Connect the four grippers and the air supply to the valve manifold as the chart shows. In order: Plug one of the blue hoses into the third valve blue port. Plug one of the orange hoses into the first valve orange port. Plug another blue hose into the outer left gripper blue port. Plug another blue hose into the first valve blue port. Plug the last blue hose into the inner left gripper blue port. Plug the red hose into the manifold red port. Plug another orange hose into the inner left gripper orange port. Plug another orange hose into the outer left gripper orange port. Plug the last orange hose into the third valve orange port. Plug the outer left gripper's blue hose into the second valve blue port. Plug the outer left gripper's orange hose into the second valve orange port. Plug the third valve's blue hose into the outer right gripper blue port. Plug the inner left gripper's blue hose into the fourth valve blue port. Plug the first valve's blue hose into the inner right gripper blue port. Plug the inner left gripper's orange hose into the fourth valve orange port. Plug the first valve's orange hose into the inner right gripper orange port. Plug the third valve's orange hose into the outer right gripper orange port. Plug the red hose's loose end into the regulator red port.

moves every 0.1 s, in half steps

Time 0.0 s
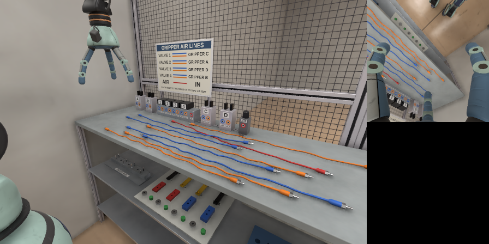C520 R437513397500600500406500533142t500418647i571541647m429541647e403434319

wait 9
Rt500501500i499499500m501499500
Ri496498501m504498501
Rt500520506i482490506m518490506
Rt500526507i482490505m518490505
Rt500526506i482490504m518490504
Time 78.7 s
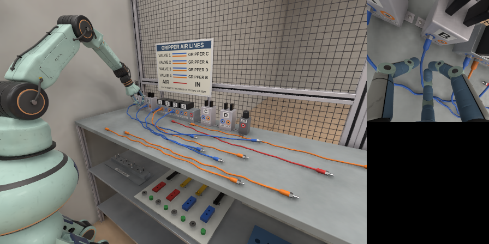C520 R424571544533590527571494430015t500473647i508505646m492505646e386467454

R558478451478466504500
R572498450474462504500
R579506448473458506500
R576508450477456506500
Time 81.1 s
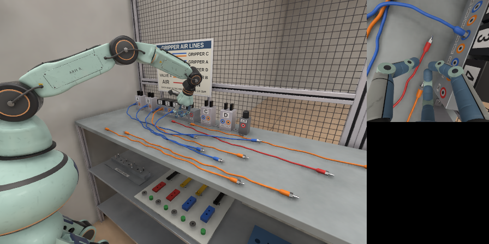C520 R493576492471590534569495572015t500473647i508505646m492505646e439492432

R487538515489498489500
R485542515489498489500
R489540511493498491500
R496536506
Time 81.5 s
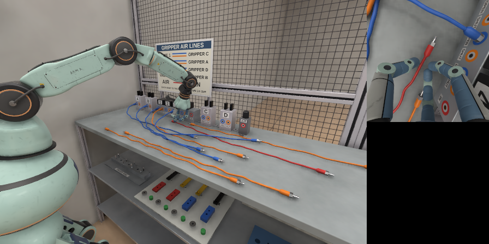C520 R491584495477593528568495573015t500473647i508505646m492505646e436492436

R498528502498500498500
R500516500
Rm499500501
Rm498500501
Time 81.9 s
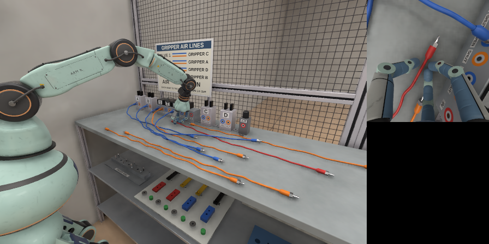C520 R490587495478594526568495573014t500474646i508505646m493505646e436494437

R500510502m497499502
Rt500504500i496498500m503498500
hold
Ri496497500m503498500
R502508502t500504500
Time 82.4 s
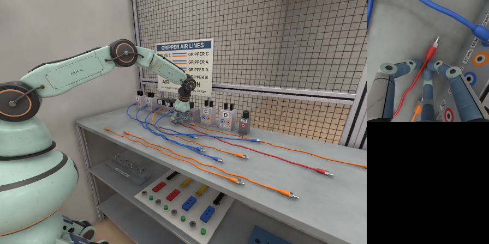C520 R490588495478594526568495573009t500477646i508503648m495503646e436494437

Rt500503501
Rt500503501
Rt500504500
Rt500504500i492498498m504498500
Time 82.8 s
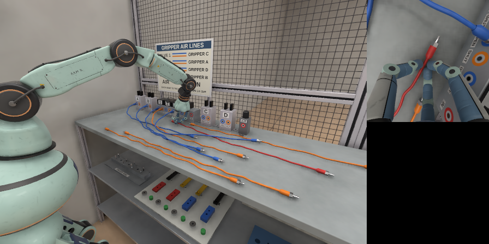C520 R490587495478594526568495573006t500481646i508502648m495503647e436494437

Rt500504500
Rt500504500m504498500
Rt500505500
Rt500506500
Rt500506499
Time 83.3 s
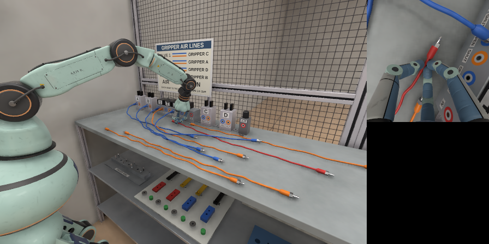C520 R490587495479594527568495573003t500484647i508502650m496502648e436494437

R500506502t500507497i486494493m509495495
R500502502t500517491i473486482m522487484
R500494502t500526484i464481469m532481471
R498482502t500528482i462480464m535480466
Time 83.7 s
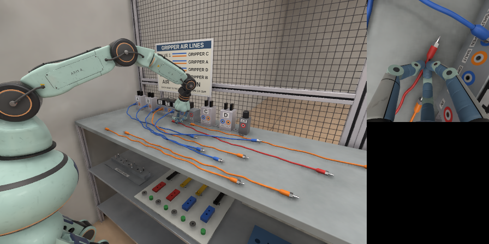C520 R490587495478594526568495573000t500486647i506501649m496501648e436493437

R498470500t500526484i464482468m533482470
R500466500t500520489i470485477m527486479
R502466500t500513493i478490485m519490487
R500468500
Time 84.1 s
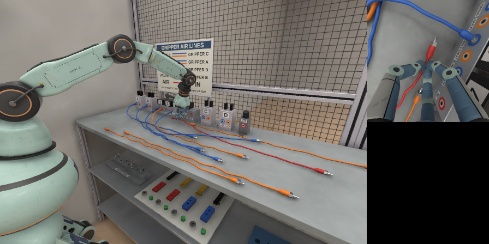C520 R490580495479594527568495573000t500486647i506501649m496501648e435490436

R500480500t500514493
hold
R500500500
hold
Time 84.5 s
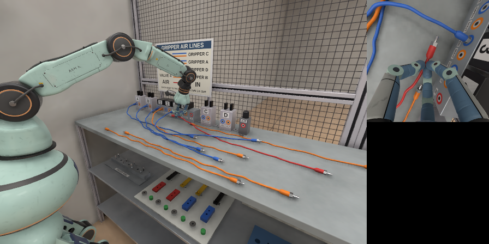C520 R490577495478594527568495573001t500485647i506501649m496501648e435488436

hold
R500496496502508500500
R501488492502518502500
R501482486504528504500
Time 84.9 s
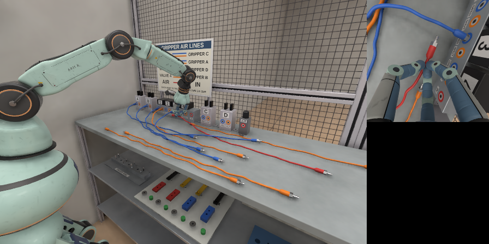C520 R490576495480594529572495569001t500485647i506501649m496501648e434486434

R501480482504536504500
R502478478504538504500
R502478478506540502500
R502480480506542502500
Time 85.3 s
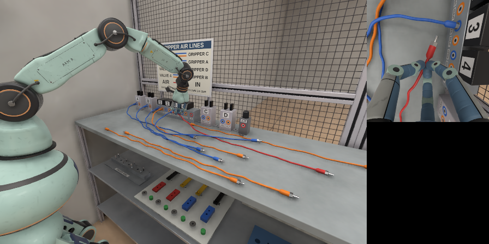C520 R491572491485592536587495549001t500485647i506501649m496501648e431476429

R502482480506542504500
R502486480504540504500
R500488480504540504500
R500492480506540504500
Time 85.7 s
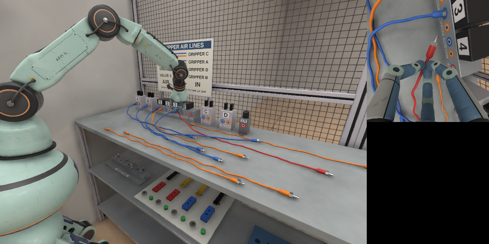C520 R491568487496590543598496519001t500485647i506501649m496501648e426468425

R502496480506542504500
R502500480504542504500
R502502480504542504500
R500504478504540504500
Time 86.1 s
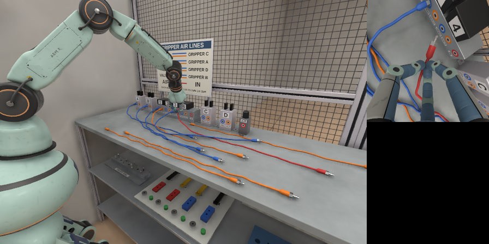C520 R492568482508588546598500483001t500485647i506501649m496502648e422463422

R500504478506540502500
R502506480506542502500
R503508482504542504500
R507516491504538504500
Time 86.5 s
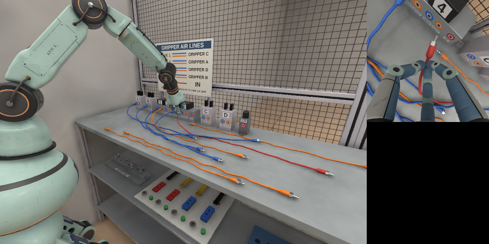C520 R493569478519587546590503456001t500486647i506501649m496502648e419459420

R514524501504536502500
R517530511504530502500
R518530520502520502500
R513520517
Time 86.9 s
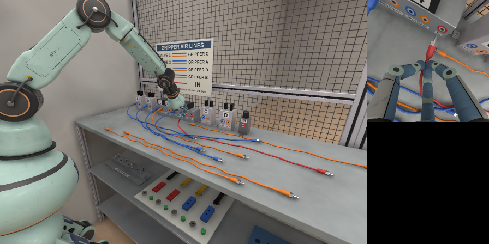C520 R496575479528586542575507435001t500486647i507501649m496502648e421463424

R505508508500502500500
R500500500
hold
hold
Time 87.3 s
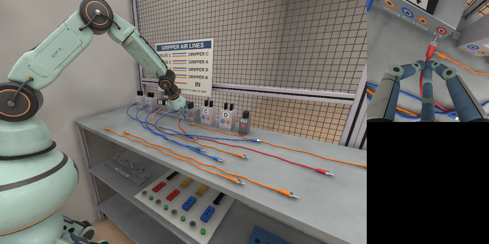C520 R497576480529586542575507434001t500486647i507501649m496502648e422464424

R510504505500502500500
R519506510
R515504507
hold
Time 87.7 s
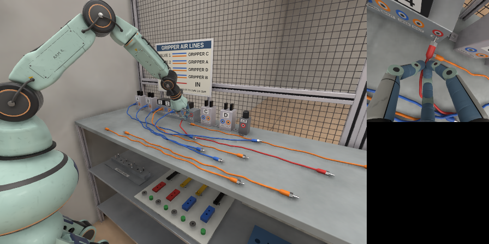C520 R500577481529586541574507433001t500486647i507501649m496502648e423466425

hold
hold
hold
hold
